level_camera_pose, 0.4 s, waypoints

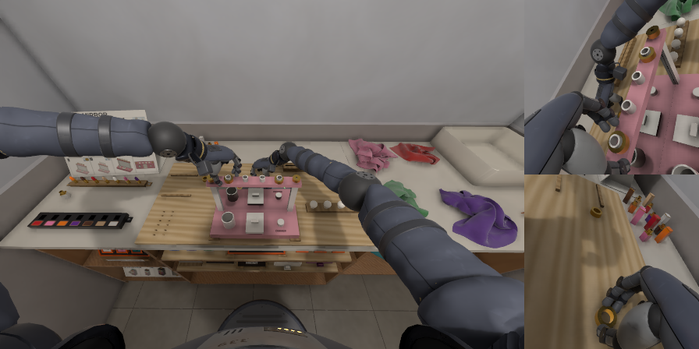R -12 625 529, -8 99 -11, -86 -2 50, 22, tips 15 29 124, 24 66 125, 6 65 125, -10 40 61, -21 40 55. L -109 414 363, 2 100 2, -71 3 -70, 44, tips 15 -17 125, 24 -76 126, 7 -76 125, -10 -41 63, -22 -40 57. Base. Head 0 48. Camera 1456, 0 74 67, 100 0 0
R497656382492599489414498550022t500500500i500500500m500500500r500500500l500500500 L473603341502600502429503430044t500500500i500500500m500500500r500500500l500500500 B500500500 E500500

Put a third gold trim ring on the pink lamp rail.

R497648381491599489416498554007t500508498i499495499m500496499r500501496l500500497 L470599343502600502430503429044i500499500r500500503l501500502
